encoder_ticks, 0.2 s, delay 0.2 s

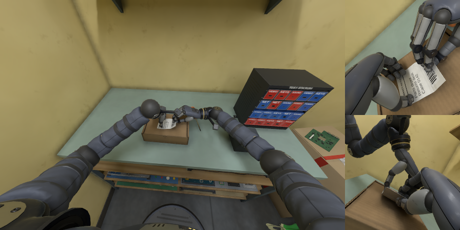R joints 52 21 -60 62 -37 65 91, 542 42 102, -17 76 -62, -1 63 77, 0, tips 15 43 124, 21 54 125, 4 53 126, -12 47 120, -27 51 109. L joints 41 27 -45 113 21 -96 50, 542 115 89, 1 0 -100, -100 -1 -1, 44, tips 15 -17 124, 21 -76 125, 4 -76 125, -12 -77 121, -28 -79 109. Torso joints 714. Base. Head 7 46. Camera 130 10 576, 69 8 -72, 12 -99 0
2641,2284,1371,2754,1623,2785,3087,0,15,43,124,21,54,125,4,53,126,-12,47,120,-27,51,109,2518,2352,1536,3335,2289,954,2618,44,15,-17,124,21,-76,125,4,-76,125,-12,-77,121,-28,-79,109,714,0,0,2048,2126,2569

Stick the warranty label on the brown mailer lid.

2642,2283,1370,2751,1622,2786,3087,0,15,46,123,21,51,124,4,51,125,-12,47,120,-27,50,109,2516,2353,1535,3331,2291,957,2617,44,15,-17,124,21,-76,125,4,-76,126,-12,-77,121,-28,-79,109,713,0,0,2048,2126,2569
